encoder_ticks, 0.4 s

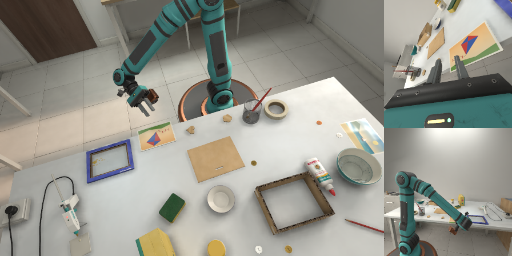R joints 79 0 129 59 94 85, 329 -375 91, 77 53 -36, 26 -76 -59, 31. Base. Camera 998 -122 890, -56 -5 -82, 5 99 -10
2945,2051,3516,2719,3114,3011,31,0,0,2048

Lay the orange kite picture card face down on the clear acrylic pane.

2996,2063,3573,2839,3138,3248,31,0,0,2048
